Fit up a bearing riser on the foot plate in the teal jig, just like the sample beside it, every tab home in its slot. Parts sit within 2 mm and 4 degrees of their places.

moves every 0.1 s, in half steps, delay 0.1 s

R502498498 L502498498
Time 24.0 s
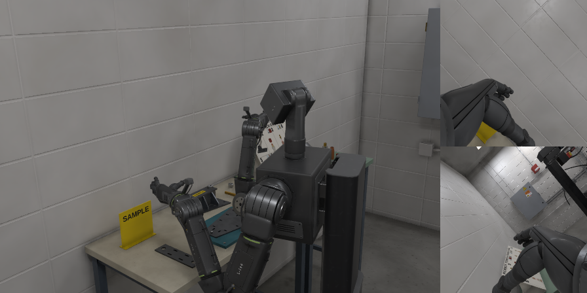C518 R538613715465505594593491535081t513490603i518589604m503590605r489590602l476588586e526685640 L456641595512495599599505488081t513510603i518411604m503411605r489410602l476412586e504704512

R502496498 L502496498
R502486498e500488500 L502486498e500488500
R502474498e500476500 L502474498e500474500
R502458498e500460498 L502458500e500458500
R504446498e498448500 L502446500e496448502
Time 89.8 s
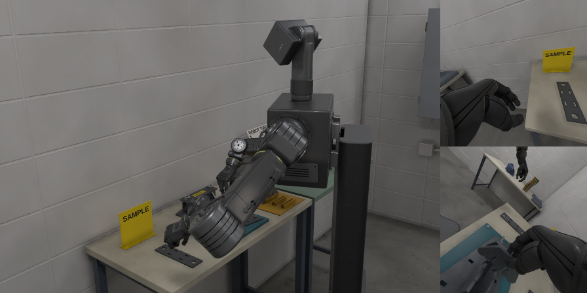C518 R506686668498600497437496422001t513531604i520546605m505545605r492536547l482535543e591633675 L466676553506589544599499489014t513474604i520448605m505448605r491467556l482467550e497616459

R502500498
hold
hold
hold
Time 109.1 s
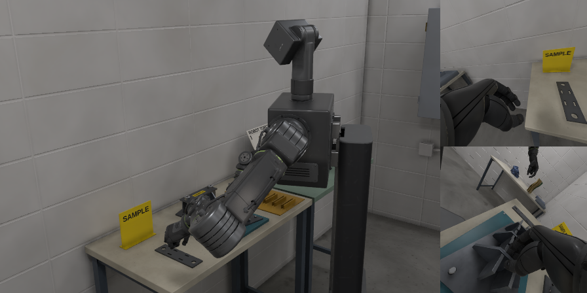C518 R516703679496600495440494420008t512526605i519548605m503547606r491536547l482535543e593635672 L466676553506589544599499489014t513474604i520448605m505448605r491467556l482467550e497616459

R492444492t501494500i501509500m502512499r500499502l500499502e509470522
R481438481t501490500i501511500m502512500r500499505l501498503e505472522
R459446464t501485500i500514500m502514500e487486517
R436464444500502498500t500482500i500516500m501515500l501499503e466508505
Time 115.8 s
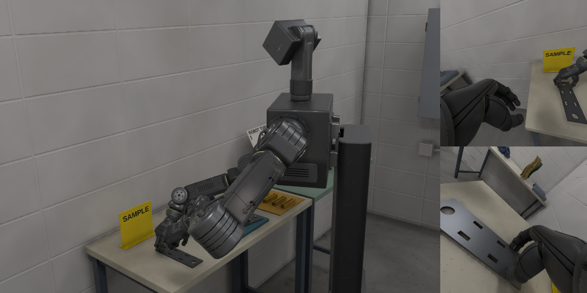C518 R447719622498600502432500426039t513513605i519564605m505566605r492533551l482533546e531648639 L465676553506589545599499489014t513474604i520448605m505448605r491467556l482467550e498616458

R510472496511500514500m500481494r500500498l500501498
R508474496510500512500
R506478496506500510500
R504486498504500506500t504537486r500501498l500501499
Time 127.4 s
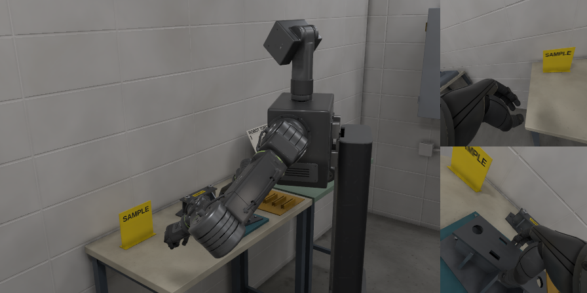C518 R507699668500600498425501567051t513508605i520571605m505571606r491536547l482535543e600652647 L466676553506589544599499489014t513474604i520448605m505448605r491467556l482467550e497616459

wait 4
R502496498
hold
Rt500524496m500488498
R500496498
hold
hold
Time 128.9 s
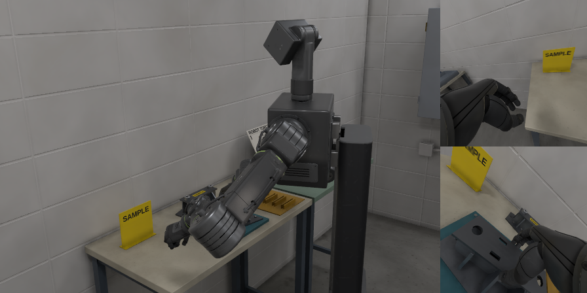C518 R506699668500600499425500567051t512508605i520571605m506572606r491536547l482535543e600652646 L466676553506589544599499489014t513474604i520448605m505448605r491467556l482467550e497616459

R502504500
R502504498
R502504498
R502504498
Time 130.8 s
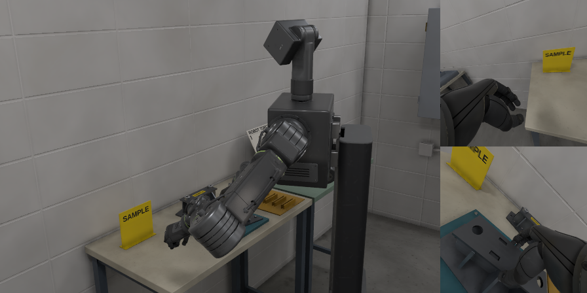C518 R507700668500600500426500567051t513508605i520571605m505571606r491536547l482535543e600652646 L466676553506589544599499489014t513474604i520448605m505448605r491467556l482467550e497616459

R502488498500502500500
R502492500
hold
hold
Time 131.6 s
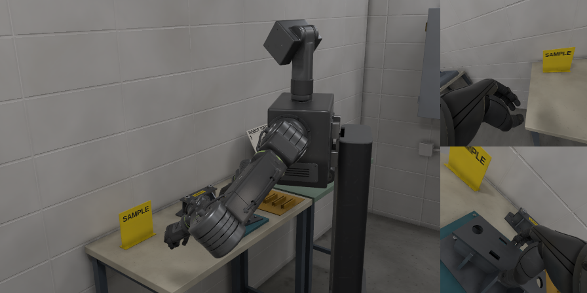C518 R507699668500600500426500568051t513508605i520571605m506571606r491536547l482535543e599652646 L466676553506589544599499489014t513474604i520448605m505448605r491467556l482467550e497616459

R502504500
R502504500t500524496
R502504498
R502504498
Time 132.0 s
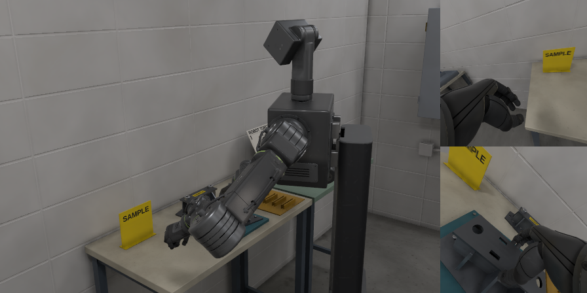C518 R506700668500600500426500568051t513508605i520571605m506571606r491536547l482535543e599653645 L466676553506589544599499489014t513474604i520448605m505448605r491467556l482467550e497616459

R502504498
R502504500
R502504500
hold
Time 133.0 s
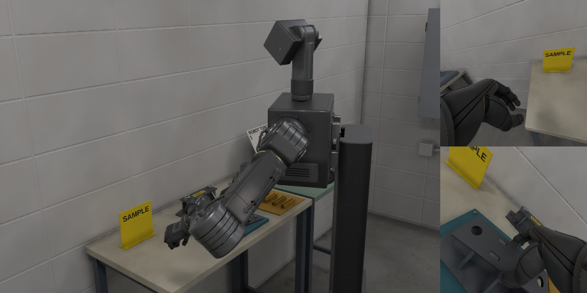C518 R506702668500600500426500568053t512506605i520571605m506572606r491536547l482535543e599653645 L466676553506589544599499489014t513474604i520448605m505448605r491467556l482467550e497616459

Rt500499500i500502500m500502500
Rt500499500i500503500m500502500
R502496500t500494500i500505500m500505500r500499501l500499501
R502494500i500505500r500499504
R502492500t500496500r500499503l500499503
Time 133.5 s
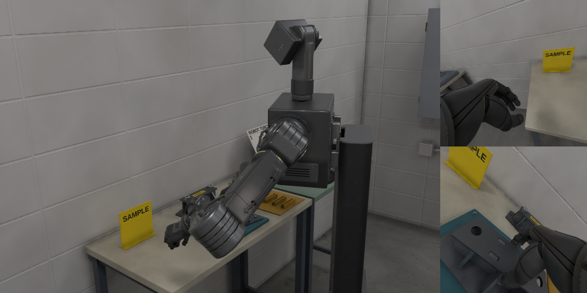C518 R507701668500600500426500568061t512502605i520576605m506576606r491535548l482535543e599653645 L466676553506589544599499489014t513474604i520448605m505448605r491467556l482467550e497616459

R502488500t500499500r500499506l501498505
R502480500r500499504
R502468500t500501500r500499504l500500502
R502448502r500500502l500500501
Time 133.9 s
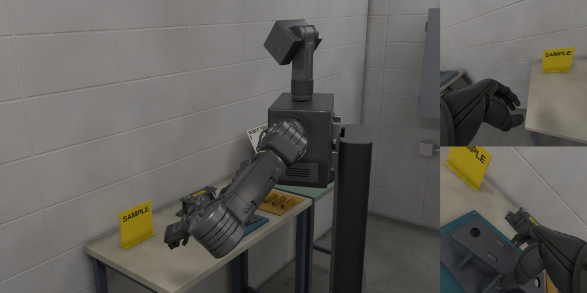C518 R507699668500600500426500568066t512500605i520578605m506578606r492534554l482533548e599652646 L466676553506589544599499489014t513474604i520448605m505448605r491467556l482467550e497616459

R498430506l500500502
R493416518l500500501
R487412529l500500501
R487418535e478482547
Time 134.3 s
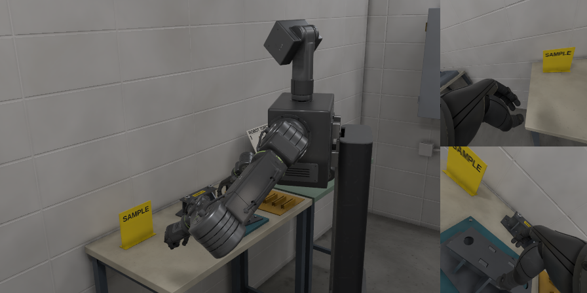C518 R506688670500600500427500568065t512501605i520578605m506578606r492534555l482533550e598651650 L466676553506589545599499489014t513474604i520448605m505448605r491467556l482467550e497616459

R487432533e480482545
R491450524e485482539
R495466516e491482532
Re495486522
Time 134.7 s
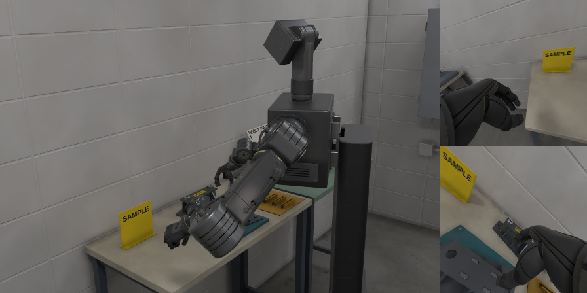C518 R503677675500600500426500568065t512501605i520578605m506578606r492534555l482533550e595648657 L466676553506589544599499489014t513474604i520448605m505448605r491467556l482467550e497616459

R500490504
hold
hold
hold
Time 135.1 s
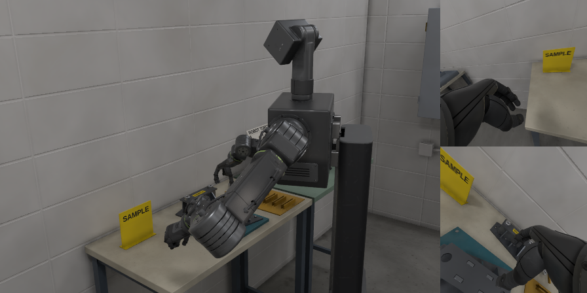C518 R503676676500600500426500568065t512501605i520578605m506578606r492534555l482533550e595647658 L466676553506589544599499489014t513474604i520448605m505448605r491467556l482467550e497616459

hold
B498494502
B494482506
R504500502500500502500 B490469511
B487459515
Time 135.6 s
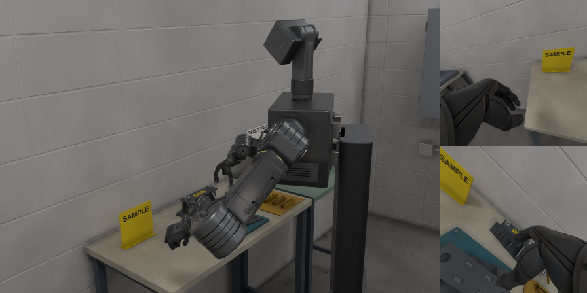C518 R504675678501600500426500567065t512501605i520578605m506578606r492534555l482533550e598647665 L468676554505589545600499491014t513474604i520448605m505448605r491467556l482467550e503616463

B485450518
B483444520
B481441521
R500500498 B481440522
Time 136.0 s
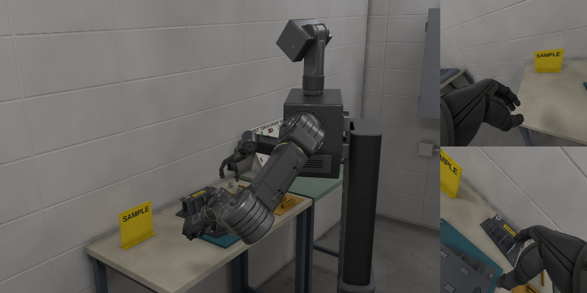C518 R511676695500600500422500563065t512501605i520578605m506578606r492534555l482533550e605647686 L482676570503589545600499496014t513474604i520448605m505448605r491467556l482467550e523616480

B483443521
B484449518
B486457515
B490466512
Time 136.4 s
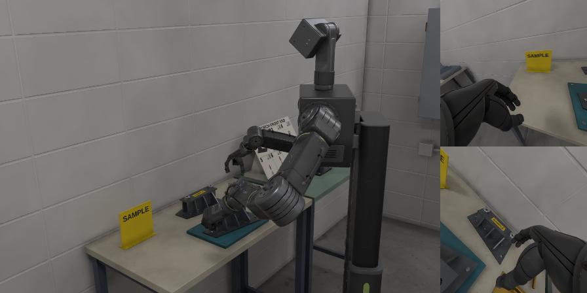C518 R517676712499600500419500558065t512501605i520578605m506578606r492534555l482533550e611647707 L496676585500590545600499502014t513474604i520448605m505448605r491467556l482467550e540616496

B494478508
hold
hold
R498496492
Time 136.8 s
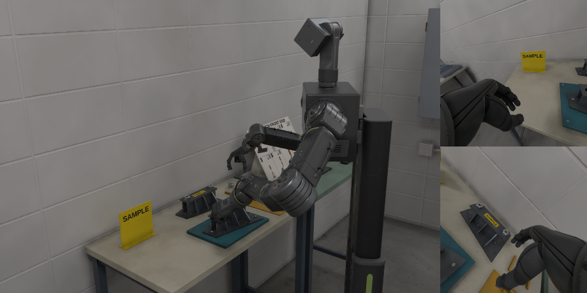C518 R519676717499600500417500556065t512501605i520578605m506578606r492534555l482533550e612647712 L499676590499590545600499504014t513474604i520448605m505448605r491467556l482467550e544616501

hold
hold
hold
hold
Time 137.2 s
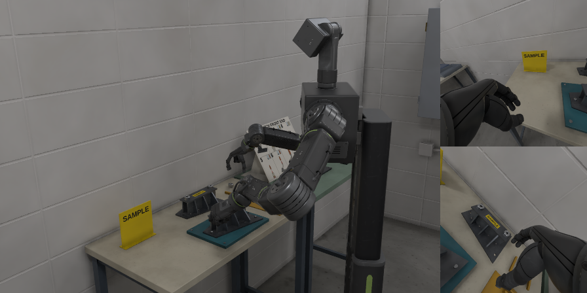C518 R518676716500600500417500556065t512501605i520578605m506578606r492534555l482533550e612647712 L499676589499589545600499504014t513474604i520448605m505448605r491467556l482467550e544616501

hold
hold
hold
Rt500499500i499502500m499495499
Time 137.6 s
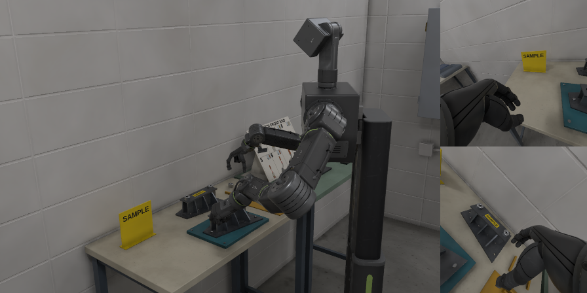C518 R518676716500600500417500556065t512501605i520578605m506578606r492534555l482533550e612647712 L499676589499589545600499504014t513474604i520448605m505448605r491467556l482467550e544616501

Rt500495500i497506500m498480492
Rt500492499i494509499m499463475
Rt500491499i494508499m500465462
Rt500493499m502479466
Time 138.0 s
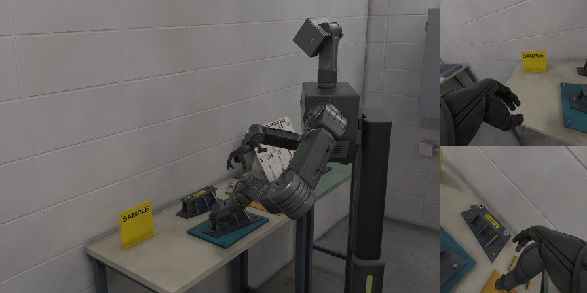C518 R518676717500600500417500556060t512495604i516586605m503549591r492534555l482533550e612647712 L499676590499589545600499504014t513474604i520448605m505448605r491467556l482467550e544616501

Ri498502499m501494480
hold
hold
Rm500500499
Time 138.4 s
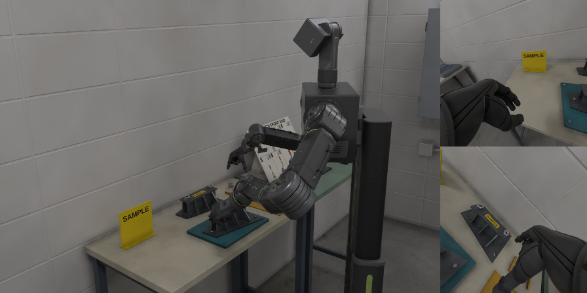C518 R518676716500600500417500556059t512490603i513586605m505537563r492534555l482533550e612647712 L499676590499589545600499504014t513474604i520448605m505448605r491467556l482467550e544616501

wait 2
R502504510502498500500t500506501i500498500
R505512522504494500500t500511501i500492500
R508524544510486498500t500515501i500488500
R508536564516480495500t500513500
R511544580522472495500t500512500i500491500
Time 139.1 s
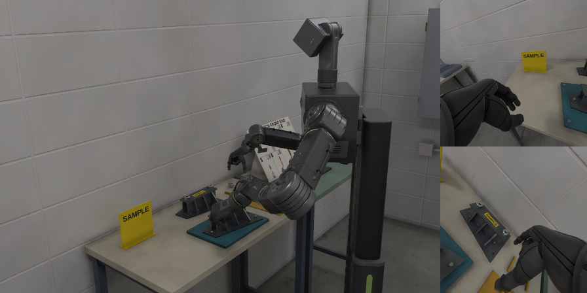C518 R519678721500600503415499553042t513502605i513576605m505537563r492534555l482533550e614644715 L499676589499589545600499504014t513474604i520448605m505448605r491467556l482467550e544616501

R511548588524468493500t500504500i500496500
R511550588528464493500t500510500i500488500m500500498r500500499l501500499
R511548586528462493500t500503500i500496500m500500499r500500501l501500500
R511548582528462493500t500505500i500495500r500499500
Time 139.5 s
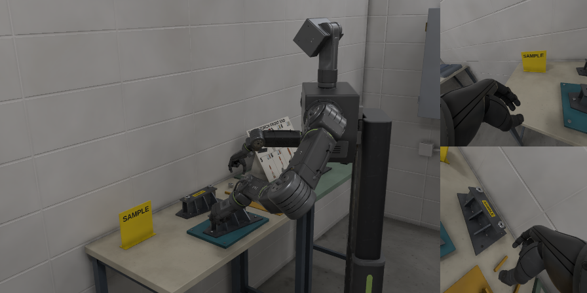C518 R520686735503599517407496536027t513512605i513566605m505537562r492534555l482533549e616638721 L499676590499589545600499504014t513474604i520448605m505448605r491467556l482467550e544616501

R511546582528462493500t501513498i501487498m500500498r500500498l500500499
R511550582530462493500t500499500i500501500m500500501r501500500l500500501
R511554582530462493500r500500501
R511562580528464493500r500500501l500500501
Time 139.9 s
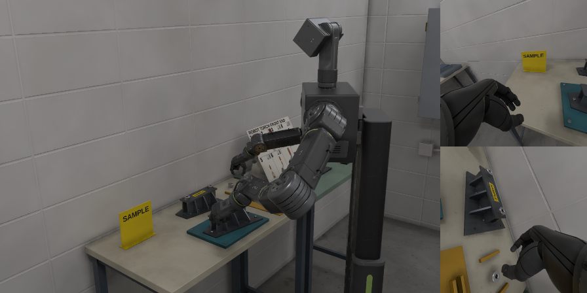C518 R521694749501595533401497514018t513518604i513560605m505537561r492534555l482533550e615631726 L499676590499589545600499504014t513474604i520448605m505448605r491467556l482467550e544616501

R511568574526466495500
R510568554520474495500
R507560532514480497500
R505544514
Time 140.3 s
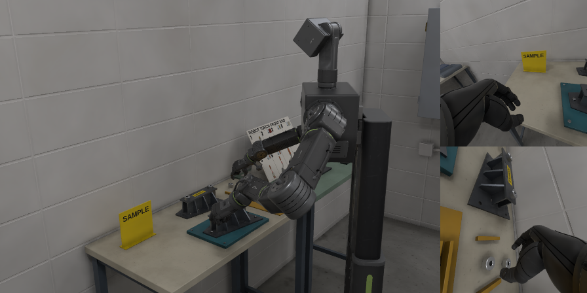C518 R523706761498589545400500496026t512513605i513566605m505537562r492534555l482533550e610631729 L499676590499589545600499504014t513474604i520448605m505448605r491467556l482467550e544616501

R504530504
R502516500
hold
hold
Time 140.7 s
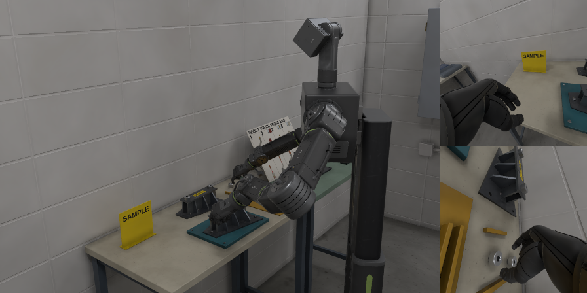C518 R523711762496588547400500492026t512512605i513566605m505537562r492534555l482533550e608632728 L499676590499589545600499504014t513474604i520448605m505448605r491467556l482467550e544616501

hold
R504508500
R506518502
R506530500
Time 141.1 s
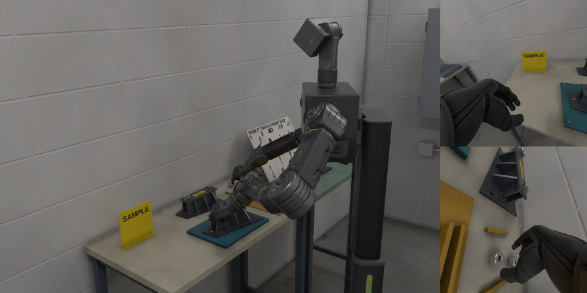C518 R523712763496588547400500492026t512512605i513566605m505537562r492534555l482533550e608633727 L499676590499589545600499504014t513474604i520448605m505448605r491467556l482467550e544616501

R504538500t500504500i500497500
R502534498t500506500i500495500
R502524498t500506500
Rt500505500i500495500
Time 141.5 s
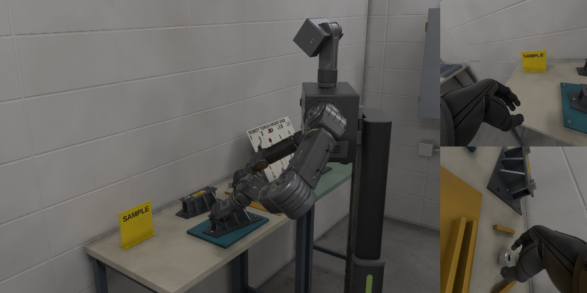C518 R523718763496588547400500492020t512517605i513562605m505537562r492534555l482533550e606636725 L499676590499589545600499504014t513474604i520448605m505448605r491467556l482467550e544616501

R502504498t500504500i500495500
Rt500504500i500495500
R502500500t500504500i500495500
Rt500505500i500495500
Rt500503499i500496499
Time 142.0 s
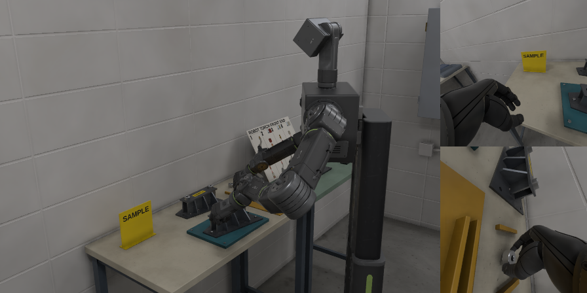C518 R523718763496588547400500492013t513521605i513558606m505537562r492534555l482533550e605636725 L499676590499589545600499504014t513474604i520448605m505448605r491467556l482467550e544616501

Rt501509497i501491497m500500498r500500498l500500498
Rt501514496i502485495m500500497
R500494498t501515496r500500497l501500498
R500484498m500500497l501500498
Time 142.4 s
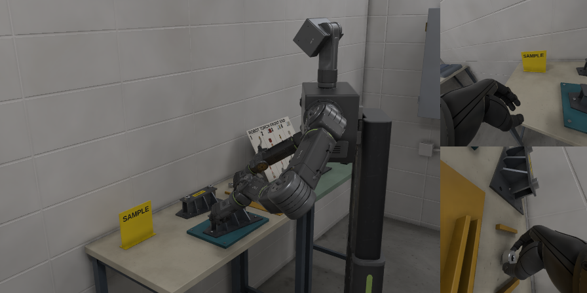C518 R523719763496588547400500492012t513522604i513556605m505537560r492534554l482533549e605636725 L499676590499589545600499504014t513474604i520448605m505448605r491467556l482467550e544616501

R502472498i502486496m500500497r500500498
R502462498r500500498l500500498
R502462498m500500497r500500498l500500498
R502468500
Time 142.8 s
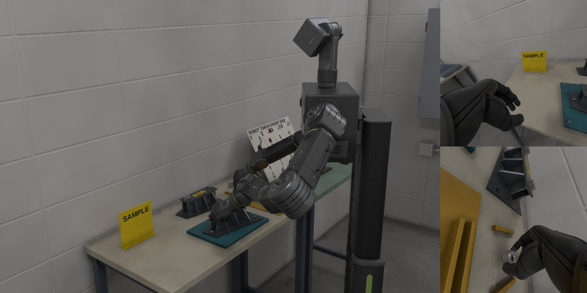C518 R523714763496588547400500492011t513522604i513556605m505537557r492534551l482533546e607634727 L499676590499589545600499504014t513474604i520448605m505448605r491467556l482467550e544616501

R502480498m500500498r500500498l500500498
R502488498m500500498r500500498
hold
hold
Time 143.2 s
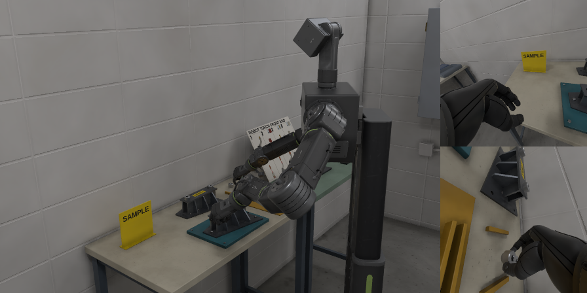C518 R523711763496588547400500492011t513522604i513556605m505537554r492533549l482533544e608632728 L499676590499589545600499504014t513474604i520448605m505448605r491467556l482467550e544616501

Rm500501499r500501499l500501499
hold
R502496494
R501494484500498500500
R501488466500496500500r499501499l500501499
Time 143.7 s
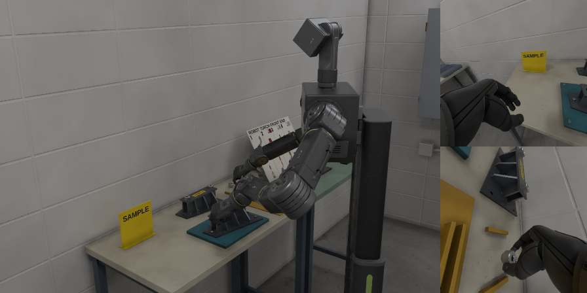C518 R523711762496588547400500492012t513522604i513556605m505538553r492534548l482534543e609632727 L499676590499589545600499504014t513474604i520448605m505448605r491467556l482467550e544616501

R500480446500492500500
R499472422500488500500
R498466400500484500500
R498462384500480500500
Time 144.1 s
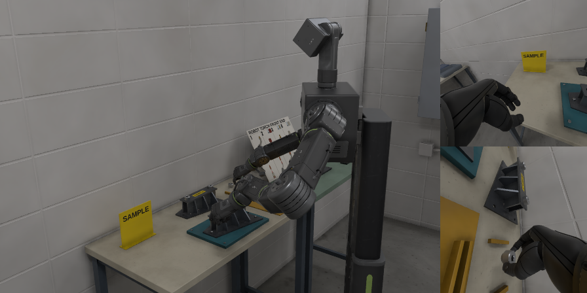C518 R523707751494588546401500486012t513522604i513556605m505538553r491535547l482535543e613633726 L499676590499589545600499504014t513474604i520448605m505448605r491467556l482467550e544616501

R497460376498478500500
R497458372498476500500
R497458370498474500500
R497458370498472500500
